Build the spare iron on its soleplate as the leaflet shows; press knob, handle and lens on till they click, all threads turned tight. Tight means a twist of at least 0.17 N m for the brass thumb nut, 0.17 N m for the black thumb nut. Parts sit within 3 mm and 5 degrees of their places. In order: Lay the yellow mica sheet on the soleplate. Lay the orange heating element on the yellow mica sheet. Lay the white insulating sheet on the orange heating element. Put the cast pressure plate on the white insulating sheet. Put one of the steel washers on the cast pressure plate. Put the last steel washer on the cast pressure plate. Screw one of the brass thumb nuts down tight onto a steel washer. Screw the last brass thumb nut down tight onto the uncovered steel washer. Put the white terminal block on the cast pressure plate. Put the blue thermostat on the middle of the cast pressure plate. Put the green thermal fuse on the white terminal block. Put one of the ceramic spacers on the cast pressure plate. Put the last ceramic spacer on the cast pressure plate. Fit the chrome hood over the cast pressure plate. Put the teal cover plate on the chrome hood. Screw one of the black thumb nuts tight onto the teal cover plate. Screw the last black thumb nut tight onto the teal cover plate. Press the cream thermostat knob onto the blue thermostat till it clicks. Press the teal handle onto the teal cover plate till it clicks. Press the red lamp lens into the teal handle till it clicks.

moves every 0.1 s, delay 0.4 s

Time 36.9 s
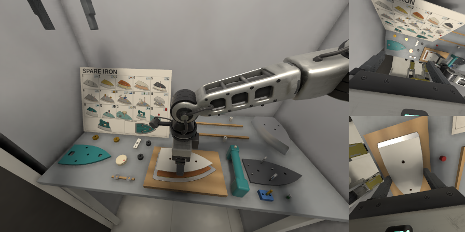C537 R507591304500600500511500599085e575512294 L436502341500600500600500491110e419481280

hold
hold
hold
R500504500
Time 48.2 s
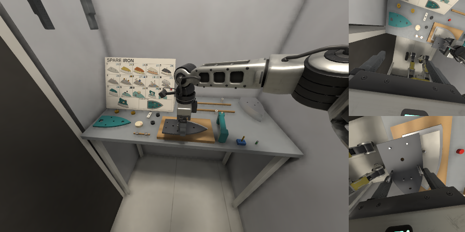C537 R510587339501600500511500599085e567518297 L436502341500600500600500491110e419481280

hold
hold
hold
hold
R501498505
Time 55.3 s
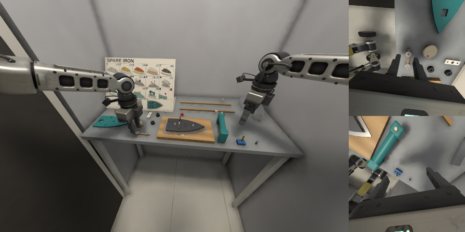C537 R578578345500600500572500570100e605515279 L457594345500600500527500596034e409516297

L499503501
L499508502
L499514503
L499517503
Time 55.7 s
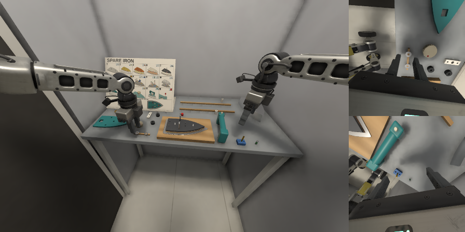C537 R578578345500600500572500570100e605515279 L457594345500600500527500596034e409516297

L499514502
L500509500
hold
L500501500
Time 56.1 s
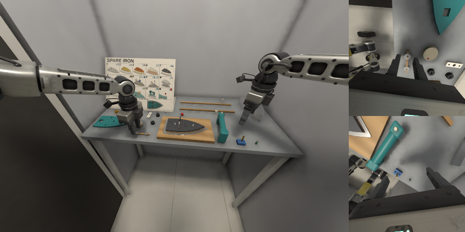C537 R578578345500600500572500570100e605515279 L457598346500600500527500596034e409518297

hold
hold
hold
L500500500500500500479
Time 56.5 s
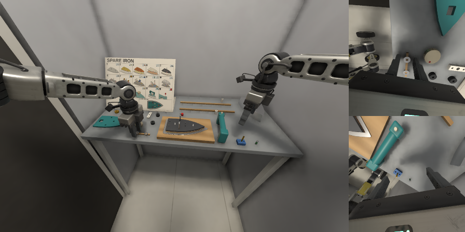C537 R578578345500600500572500570100e605515279 L457601346500600500527500596034e410520298

hold
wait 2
L501497500
L502490500500501500500
L509484501500503500500
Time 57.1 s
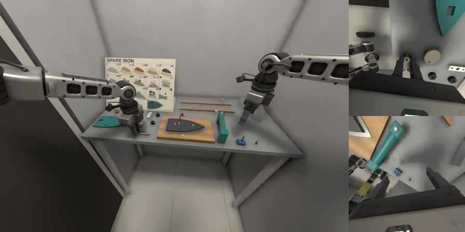C537 R578578345500600500572500570100e605515279 L457601346500600500527500596017e410520298

L520482502500506500500
L531482503500510501500e522491509
L538483504500513501500e528492511
L544483504500515500500e533493512
L549482504500516499500e537495512
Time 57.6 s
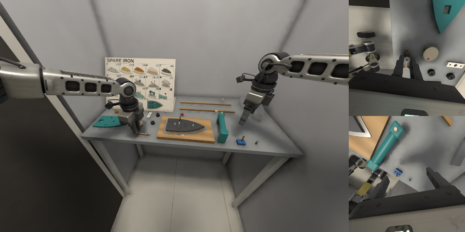C537 R578578345500600500572500570100e605515279 L458598346500600500529500596017e410518298

R500500500 L551481505500517500500e540496510
L552481505500517500500e543498508
L552481505500517500500e545500506
L552481505500518499500e547502504
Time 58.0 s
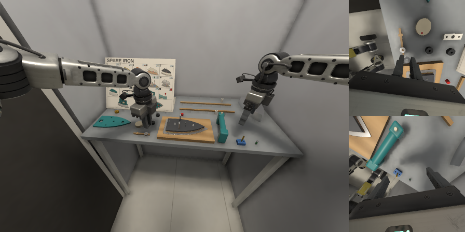C537 R578578345500600500572500570100e605515279 L474590348500600500545500589017e422515303

L552484505500518499500e550504501
L553490505501518500500e555508497
L547502505501516500500e553514495
L536518504500512500500
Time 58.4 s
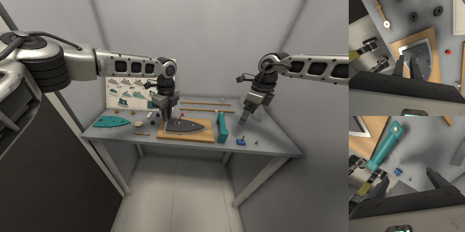C537 R578578345500600500572500570100e605515279 L496582350499600500566501575017e440514306

L522525503500507500500
L510523502
L502514501501501499500
hold
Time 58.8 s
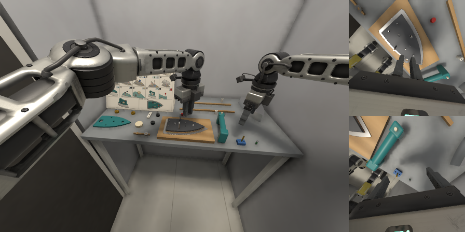C537 R578578345500600500572500570100e605515279 L518578352500600500584501555017e463518306

hold
hold
hold
hold
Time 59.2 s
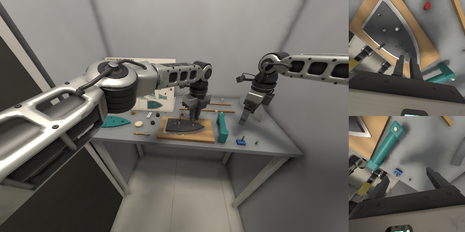C537 R578578345500600500572500570100e605515279 L524587352500600500587500549017e471525305

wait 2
L500506502
L500511502
L500514501
L500513501
L500511501
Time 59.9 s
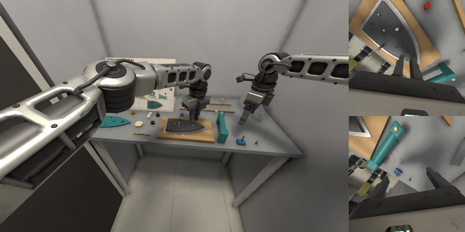C537 R578578345500600500572500570100e605515279 L524587353500600500587500549017e470525305

L500507500
L500503500
hold
hold
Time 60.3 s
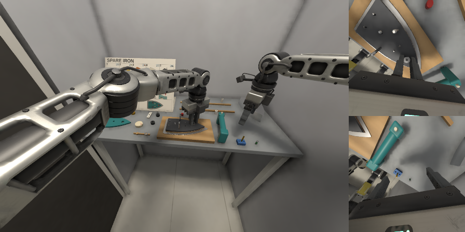C537 R578578345500600500572500570100e605515279 L524593353500600500587500549017e471528305

hold
hold
L500502500
L500504500
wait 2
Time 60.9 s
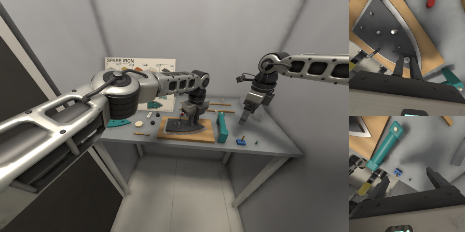C537 R578578345500600500572500570100e605515279 L524594353500600500587500549017e471529305

hold
L500501500500500500517
hold
hold
hold
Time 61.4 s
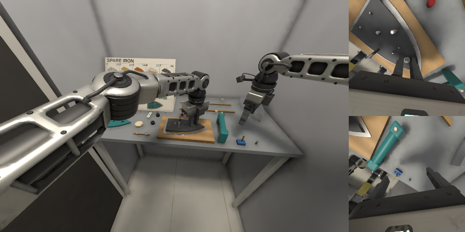C537 R578578345500600500572500570100e605515279 L524595353500600500587500549017e471530305

L500497500
L499490500
L495479499500506500500
L486468498500516500500e481475504
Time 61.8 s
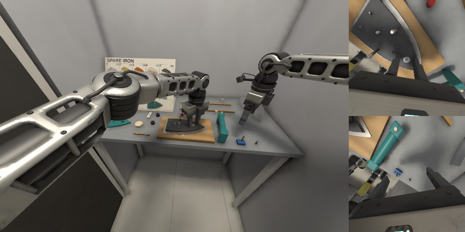C537 R578578345500600500572500570100e605515279 L524595353500600500587500549034e471530305

L476467497500526500500
L469475496500534500500
L466486495499539500500
L464492496499540500500
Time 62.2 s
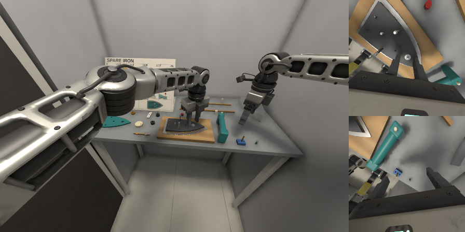C537 R578578345500600500572500570100e605515279 L522589353500600500590500543034e470527305

L464496495500540500500e461495501
L464499495500540500500e462495498
L464501495500540500500e465499498
L464502496500540500500e466500496
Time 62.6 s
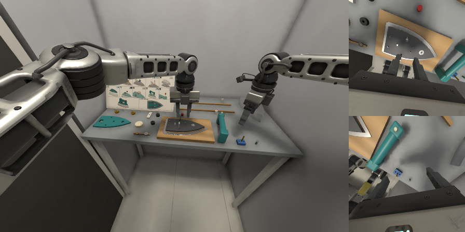C537 R578578345500600500572500570100e605515279 L509580351500600500600500493034e454519307

L464502495499540500500
L464502495499540501500
L464506495500540501500
L465510495500541500500e469506491
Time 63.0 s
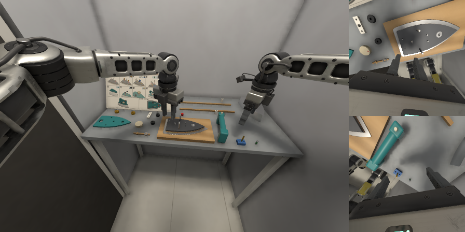C537 R578578345499600500572500570100e605515279 L493579349500600500579500439034e437517307

L468517495500537500500e473507491
L473526496500531500500
L481529498499521500500
L491523499499510500500
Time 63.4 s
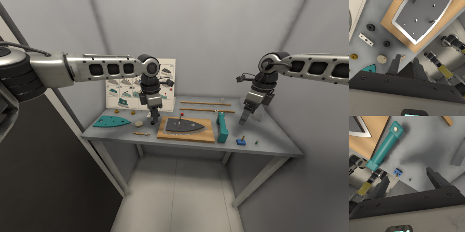C537 R578578345499600500572500570100e605515279 L478581347500600500531500405034e423519304

L497514499500503500500
L500506500
hold
hold
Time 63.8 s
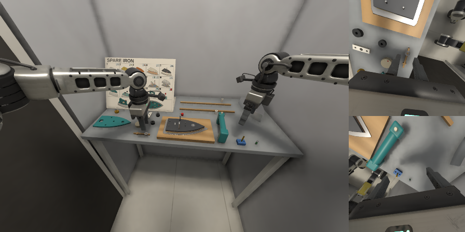C537 R578578345500600500572500570100e605515279 L468591346500600500492500400034e413523301

L500500500
hold
hold
L500504499
L500508499
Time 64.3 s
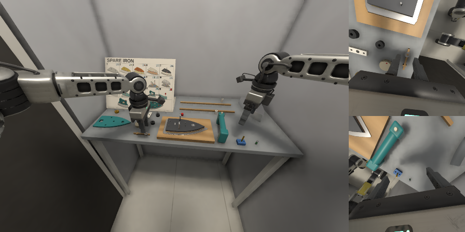C537 R578578345500600500572500570100e605515279 L468594346500600500491500400034e413525301

L501513499
L501516499
L501514499
L500509500
L500505500
hold
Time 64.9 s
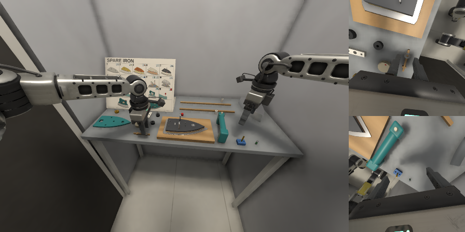C537 R578578345500600500572500570100e605515279 L468597345500600500491500400034e413527301

hold
hold
hold
L500499500500500500479
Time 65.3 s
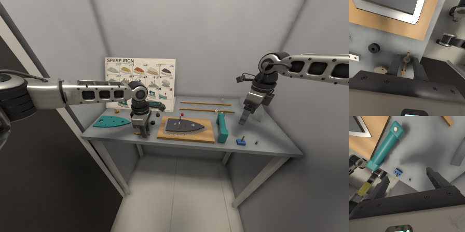C537 R578578345500600500572500570100e605515279 L468601345500600500491500400034e413529301

hold
hold
hold
L500497500
L501492500
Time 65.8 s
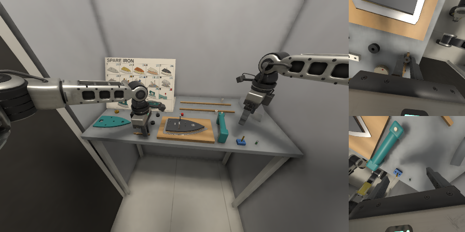C537 R578578345500600500572500570100e605515279 L468601345500600500491500400017e413529301

L508486502
L517483505e515489506
L526483508
L532484510
L538485511
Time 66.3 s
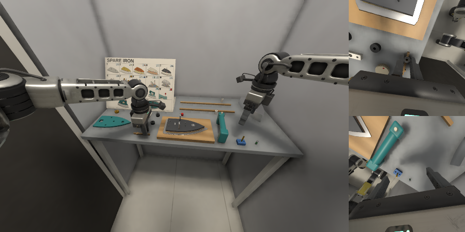C537 R578578345500600500572500570100e605515279 L468599345500600500491500400017e413528301

L542484512
L539485512
L532489510
L526492508
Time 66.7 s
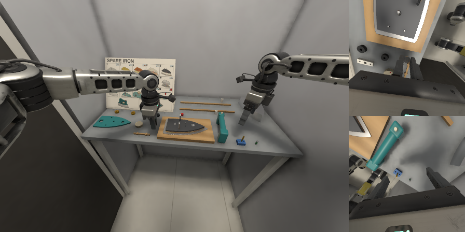C537 R578578345500600500572500570100e605515279 L480592349500600500491500400017e422525305

L522495506
L517499505e519499500
L510506504e513500500
L505507502501500500500e505503500
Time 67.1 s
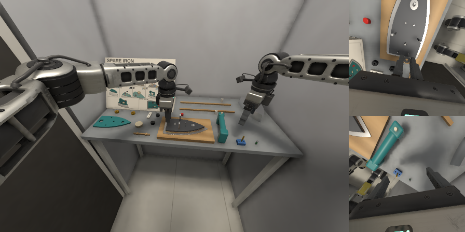C537 R578578345500600500572500570100e605515279 L496586353500600500491500400017e438525308

Le502503501
L500501500
hold
hold
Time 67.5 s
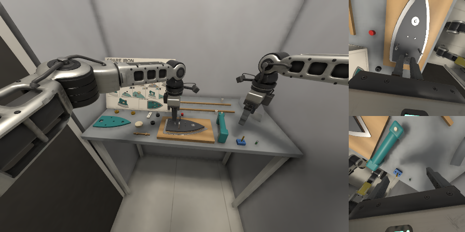C537 R578578345500600500572500570100e605515279 L502587355500600500491500400017e447525309

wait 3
L500505500
L500510500
L500513500
L501513500
L501511500
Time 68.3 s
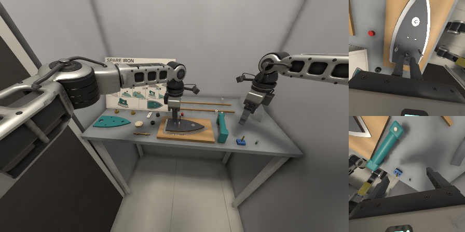C537 R578578345500600500572500570100e605515279 L502587355500600500491500400017e447525309

L500507500
L500503500
hold
hold
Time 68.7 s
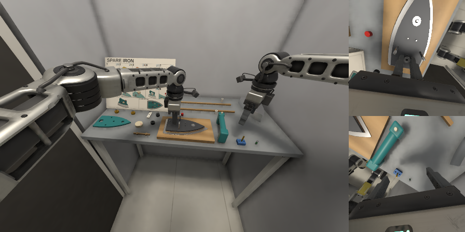C537 R578578345500600500572500570100e605515279 L502592355500600500491500400017e448528309

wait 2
L500502500
L500503500
L500503500
hold
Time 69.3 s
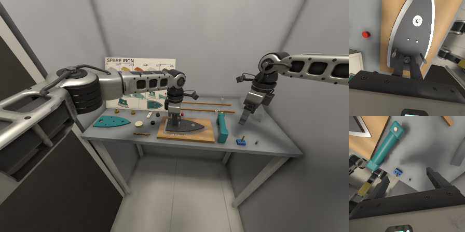C537 R578578345500600500572500570100e605515279 L502594355500600500491500400017e448529309

hold
L500500500500500500523
hold
hold
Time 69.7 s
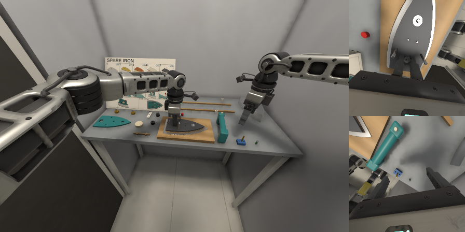C537 R578578345500600500572500570100e605515279 L502595355500600500491500400017e448529309

hold
L499499500
L499494500
L497488501500498500500
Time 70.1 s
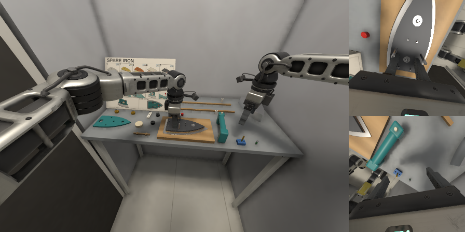C537 R578578345500600500572500570100e605515279 L502595355500600500491500400040e448529309

L487482503500491500500
L475480505500483500500e481486499
L464486507500476500500e474488498
L459495507500472500500e471492497
L456501508499471500500
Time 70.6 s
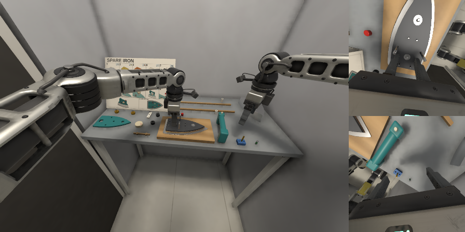C537 R578578345500600500572500570100e605515279 L501592355500600500493500400040e447528309

L455501509499470500500
L455501509500470500500
L455502508500470501500
L455502508500470501500
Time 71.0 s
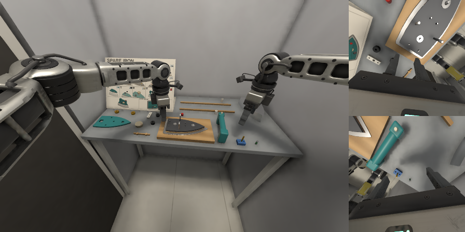C537 R578578345500600500572500570100e605515279 L486587358500600500529500404040e436524308

L455502509500469500500e480497493
L455501509500469500500
L456500509500470500500
L456502509500470500500
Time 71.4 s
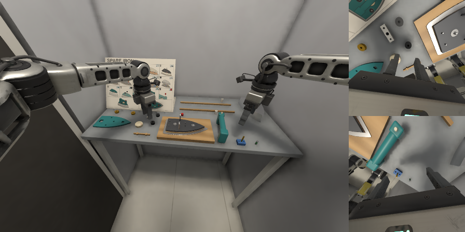C537 R578578345500600500572500570100e605515279 L466588362500600500568500427040e424524305

L455502509500470501500
L455501508500470501500
L456501508500471500500
L460501508500473500500
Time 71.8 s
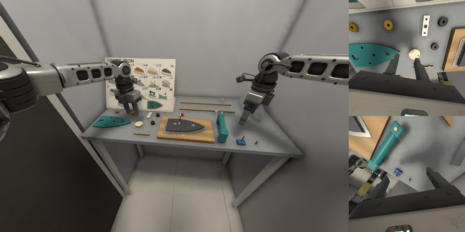C537 R578578345500600500572500570100e605515279 L447588366500600500594500465040e416524302

L465502507500476500500e500500500
L471502506500480501500e502501500
L475503505501483501500
L482506504500488500500
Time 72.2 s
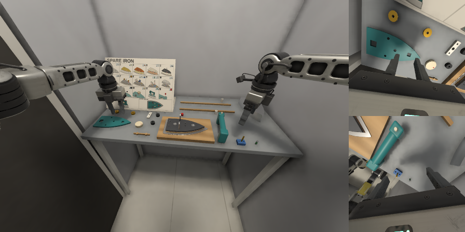C537 R578578345500600500572500570100e605515279 L428589370500600500600500508040e411526300

L488507502500492500500
L495505501
hold
hold
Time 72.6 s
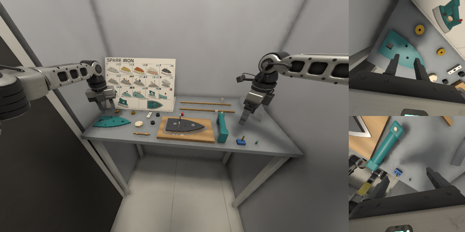C537 R578578345500600500572500570100e605515279 L415590372500600500593500537040e411527300

hold
hold
hold
L501500501
hold
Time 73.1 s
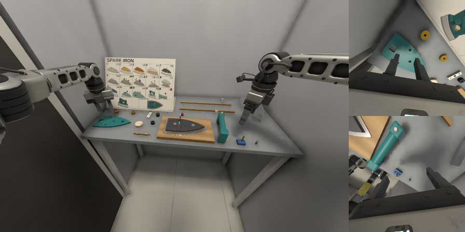C537 R578578345500600500572500570100e605515279 L413591372500600500591500541040e412529301

hold
hold
B502500500
B510500500
B525500500
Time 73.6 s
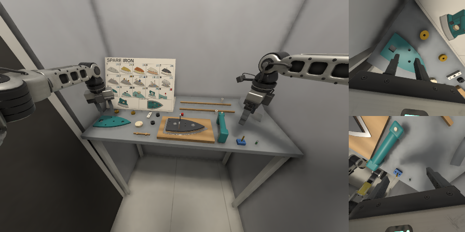C537 R578578345500600500572500570100e605515279 L414591372500600500591500541040e412529301

L500501502 B538500499
B541500499
B533500500
B517500500
hold
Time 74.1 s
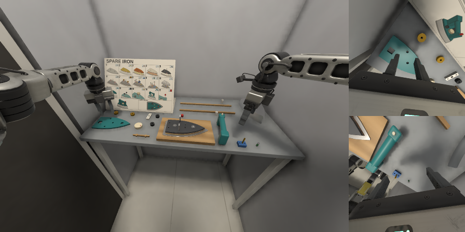C537 R578578346500600500572500570100e605515279 L414591373500600500591500541040e412529302

hold
hold
hold
hold
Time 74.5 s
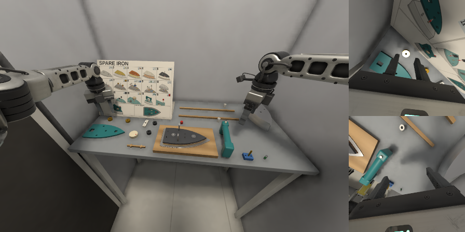C537 R578578345500600500572500570100e605515278 L414592372500600499591500541040e412529300

hold
L500500500500498500500
L500501500500495500500
L499502499500490500500
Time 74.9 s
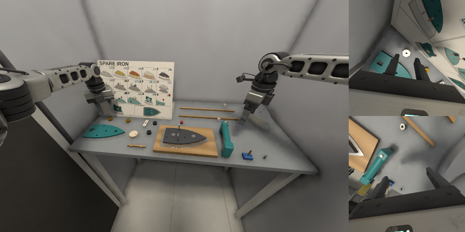C537 R578578345500600500572500570100e605515279 L414591373500600500591500541040e412529301

L499504499500488500500
L499508500500490500500
L500510500500494500500
L500507500
L500503500
